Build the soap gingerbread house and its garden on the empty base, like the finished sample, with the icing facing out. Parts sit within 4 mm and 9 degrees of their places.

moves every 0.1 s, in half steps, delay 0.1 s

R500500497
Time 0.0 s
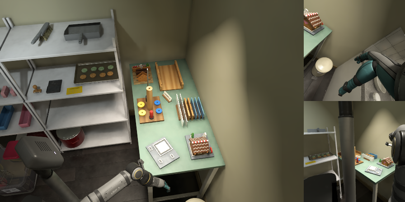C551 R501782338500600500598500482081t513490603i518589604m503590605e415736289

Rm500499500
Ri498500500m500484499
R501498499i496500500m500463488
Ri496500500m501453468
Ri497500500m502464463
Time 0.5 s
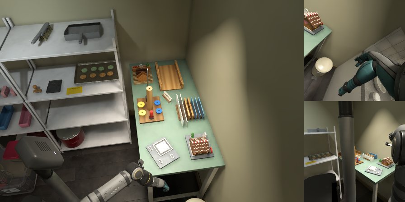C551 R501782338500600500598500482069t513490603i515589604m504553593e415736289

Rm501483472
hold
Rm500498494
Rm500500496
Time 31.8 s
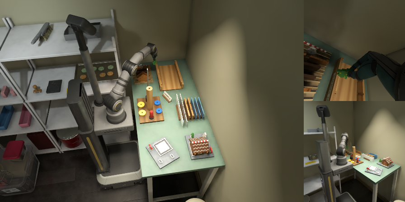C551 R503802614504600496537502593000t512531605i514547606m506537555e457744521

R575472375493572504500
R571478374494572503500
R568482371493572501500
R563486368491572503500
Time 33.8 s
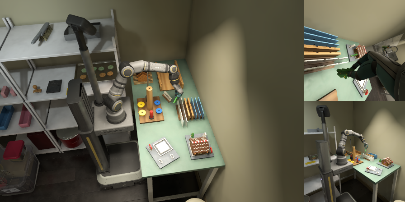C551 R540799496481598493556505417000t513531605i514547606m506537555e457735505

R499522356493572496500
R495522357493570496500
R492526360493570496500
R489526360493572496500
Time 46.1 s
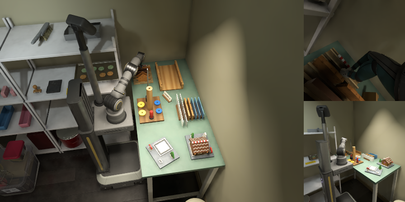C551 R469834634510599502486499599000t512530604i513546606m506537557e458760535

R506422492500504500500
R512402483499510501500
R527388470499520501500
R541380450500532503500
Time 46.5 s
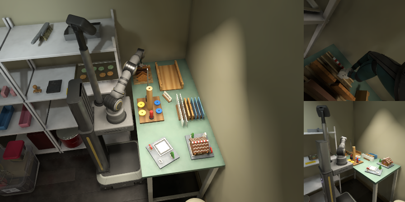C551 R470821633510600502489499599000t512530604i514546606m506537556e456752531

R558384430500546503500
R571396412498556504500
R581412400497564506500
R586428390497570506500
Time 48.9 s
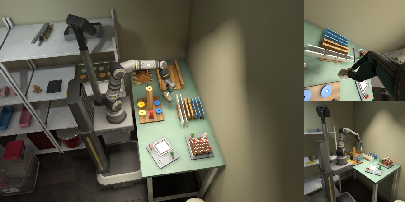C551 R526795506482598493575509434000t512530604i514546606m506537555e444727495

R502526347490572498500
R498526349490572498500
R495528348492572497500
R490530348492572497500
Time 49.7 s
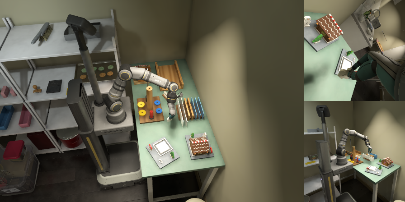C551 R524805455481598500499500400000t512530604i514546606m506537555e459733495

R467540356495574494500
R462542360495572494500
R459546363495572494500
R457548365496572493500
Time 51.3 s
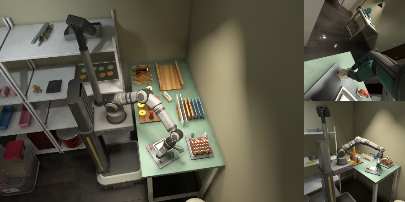C551 R507830401494599509414500448000t513530604i514546606m506537555e483757470

hold
hold
R500500503
hold
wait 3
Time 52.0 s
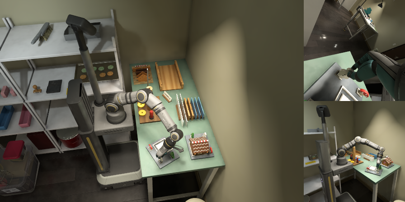C551 R507830401494599509415500448000t513530604i514546606m506537555e483757470

R500500500496502504500
R500500503488502511500
R501504504485504514500
R500506503488502511500
R500510503
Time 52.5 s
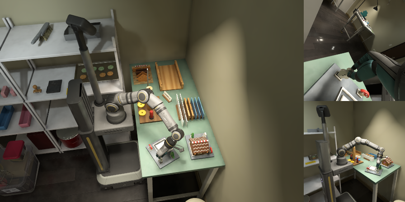C551 R507830402489599503414491450000t513530604i514546606m506537555e485759472

R499512501
R500512500
R500510500
R500508500
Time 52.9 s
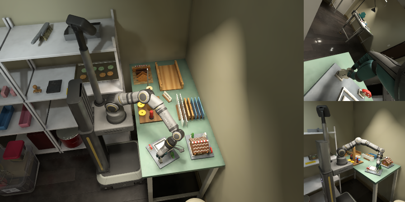C551 R507832402488599502414490450000t513530604i514546606m506537555e485760472

hold
R500502500
hold
hold
R500498500t501503500i501496499
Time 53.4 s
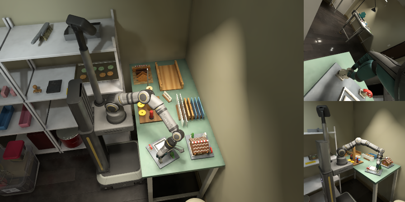C551 R507833402488599502414490450000t513530604i514546606m506537555e486761472

Rt499500500i500499500
R500496500t500499500i500501500
R500496500t500499500i500502500
R500496500t501498500i500502500
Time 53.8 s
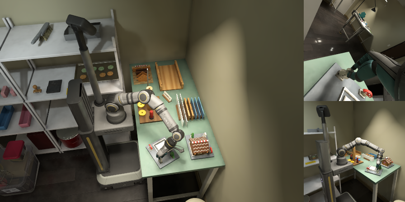C551 R507833402488599502414490450001t513527605i514546606m506537555e486761472

R500494500t500498500i499504500
R500484500t500492499i498516499m500500503
R500472500t500500499i499507499m500500504
R501450504500498500500t500498499i500506498m500500505
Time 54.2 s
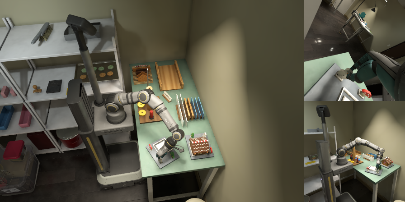C551 R507830402488599502414490450010t513523604i513554606m506537557e485760472

R504430513500492500500t500501500i500500499m500500504
R510414540501478501500t500502500m500499503
R518404566501462501500i500499500m499500502
R525408597503444503500
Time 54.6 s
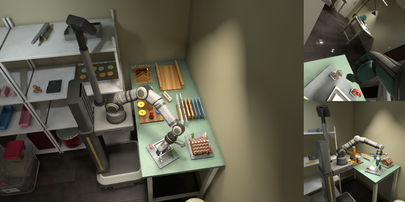C551 R508817407488599501420490441008t513525604i513554605m506536561e481751478

R531416616504434504500m500500501
R537430630505428506500m500500501
R536442636505426506500
R536452639505424506500
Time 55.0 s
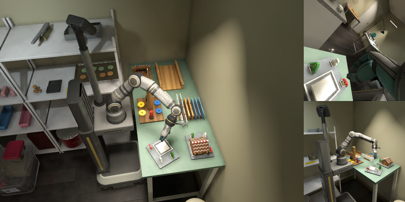C551 R514805427486599498449491414007t513525604i513553605m505536562e467738491

R535458643507424507500
R533464644507426507500
R532466645507426507500
R527470647505426506500
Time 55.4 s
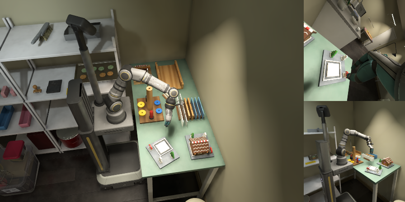C551 R519799448484599495486492401007t513525604i513553605m505536562e456731495

R526472648507426504500
R522476649507426504500
R520480651508426506500
R515482653507426507500
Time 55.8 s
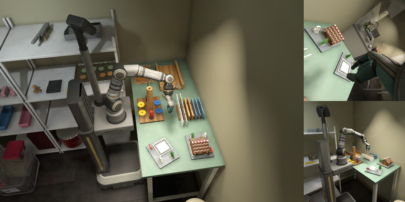C551 R524794476484598490534496406007t513525604i513553605m505536562e445727494

R512484653505426506500
R506486653507424504500
R503486653507424504500
R499488651507424504500
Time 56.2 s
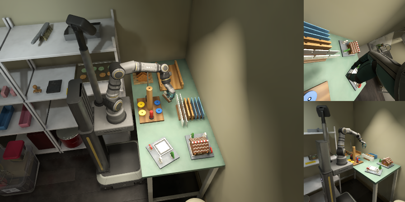C551 R525791502486598487571501430007t513525604i513553605m505536562e441726495

R496490651506426503500
R492494653507426502500
R488496651507426502500
R484498649506426503500
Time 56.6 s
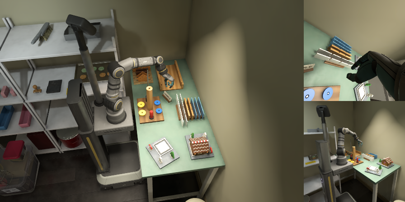C551 R524790528491598485594504466007t513525604i513553605m505536562e440726497

R479498648506426503500
R474500645506424500500
R470504643506424500500
R465506639504424499500
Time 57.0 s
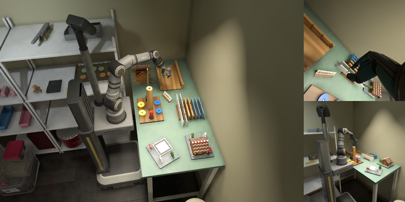C551 R520790553497599484599505510007t513525604i513553605m505536562e441727501

R461508637504426499500
R456510634506426497500
R452512633506426497500
R447516628504424496500
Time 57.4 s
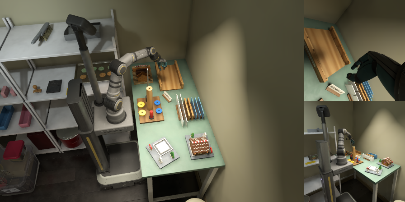C551 R514791574503599486589504546007t513525604i513553605m505536562e442729505

R445520625503424497500
R439524620502424496500
R437530617503426494500
R432536612503426494500
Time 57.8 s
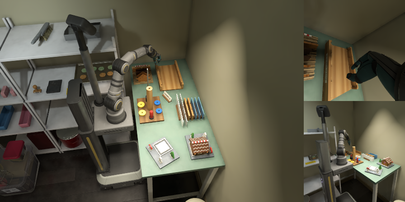C551 R505795595511599490561502580007t513525604i513553605m505536562e445732511

R428542608502426493500
R424554604502424493500
R422566598500426492500
R423588588499432493500
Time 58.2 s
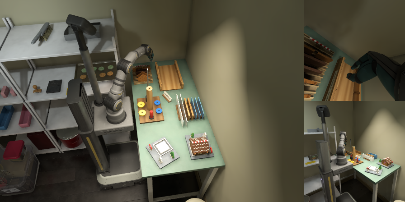C551 R493802614518598496521500598007t513525604i513553605m505536562e450738518

R434604576500440494500
R453614552500458497500
R474610527501476499500
R488590511501490499500
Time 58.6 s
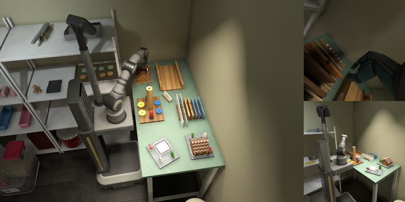C551 R482819627522598502489500599007t513525604i513553605m505536562e457748527

R496566501
R499538499
hold
hold
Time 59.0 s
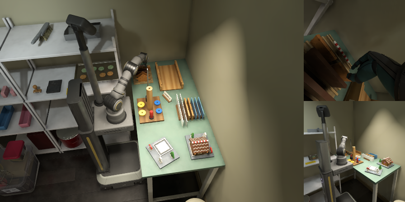C551 R481830628522597503487500599007t513525604i513553605m505536562e458754530

hold
R503498497
hold
R503502497
R502508496
R502516496
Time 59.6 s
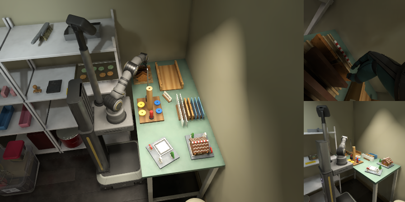C551 R481831627522597503487500599007t513525604i513553605m505536562e459754530

R500522497500498500500
R500522497t500504500i500496500
R500518497
R501512499t500504500i500496500
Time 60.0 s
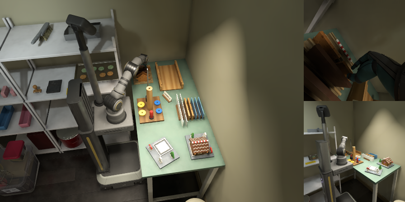C551 R481834627522597503486500599004t513527604i513552605m505536562e459756531

Rt500504500i501496500
Rt500504500i501496500
Rt499502500i500497500
Rt500503499i500497499m500500499
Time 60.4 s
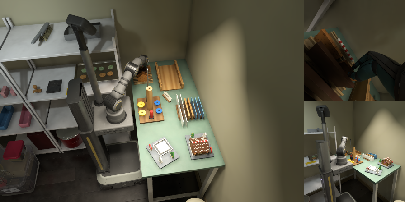C551 R481835627522597503486500599000t513530605i514548606m505536562e460756531

Rt501505498i501495498m500500497
hold
Rt501507498i501493498m500500497
R500498497m500500497
R502498496
Ri501494498m500500497
hold
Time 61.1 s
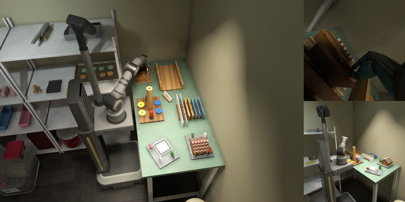C551 R481835627522597503486500599000t513531604i513547605m505537558e460756531

R500498497
hold
hold
R501488499
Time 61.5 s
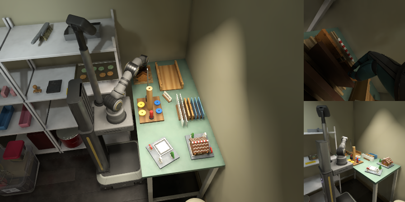C551 R481835627522597503486500599000t513531604i514547605m505537556e460756531

R501474499
R503452497500502500500
R507434493
R519412488499504501500
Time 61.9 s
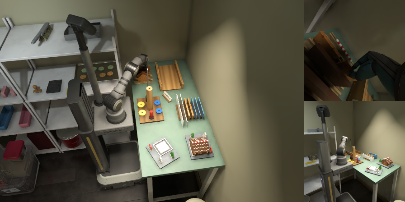C551 R481832627522597504486500599000t513531604i514547605m505537556e459754530

R533396480500508503500
R554386464498516504500
R570384446498524504500
R586392428498532504500
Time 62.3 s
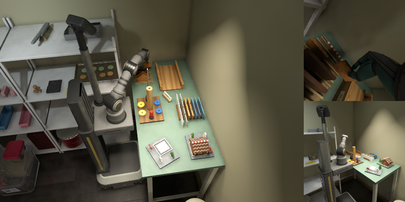C551 R486817624521598502490500600000t513531604i514547605m505537556e459748525

R592404414497538506500
R595422400497542506500
R594436390497546506500
R592450379496550504500
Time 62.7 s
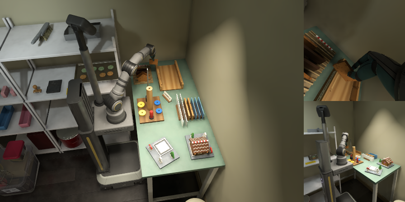C551 R502799609518598496514501599000t513531604i514547605m505537556e457739514

R588460371494554503500
R580472365494556503500
R573480358494558503500
R563488354494558503500
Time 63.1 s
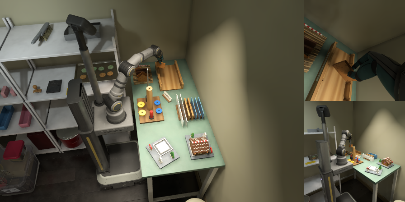C551 R515793590514598490540504592000t513531604i514547605m505537556e454734507

R556494349493558501500
R548502346493558501500
R542506346494560500500
R534510343494560500500
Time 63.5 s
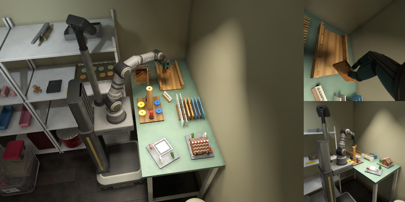C551 R525792562508598482571507570000t513531604i514547605m505537556e447728498

R527514344493560498500
R520518342493558498500
R514522342493558498500
R511524342494558497500
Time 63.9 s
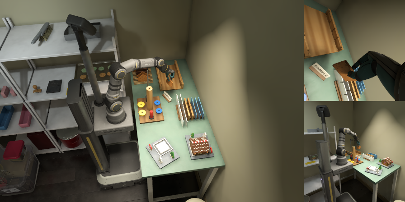C551 R529794536501597477590509542000t513531604i514547605m505537556e441726492

R505528342494558497500
R501530343494558497500
R497532344496558498500
R493534343496558498500
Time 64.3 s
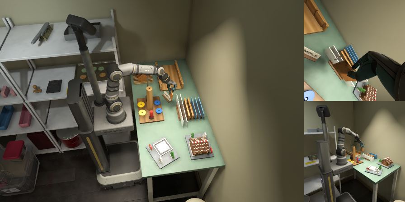C551 R530799509495597476599508509000t513531604i514547605m505537556e438725488

R491534344496558496500
R487538345496556496500
R484540345496556496500
R481542345496556496500
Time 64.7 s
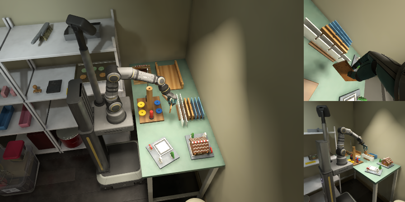C551 R528805483489597477597505476000t513531604i514547605m505537556e437725486

R480544346496558496500
R478546348499558496500
R477548349499556496500
R477550349499556496500
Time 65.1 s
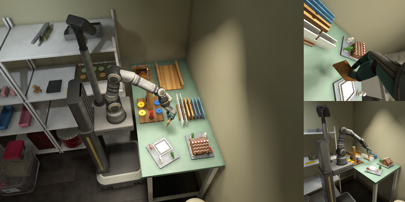C551 R525812461484597480586503449000t513531604i514547605m505537556e440725485

R477552352499554496500e566520501
R478552362499550496500
R480550373499544496500
R482544393499534496500
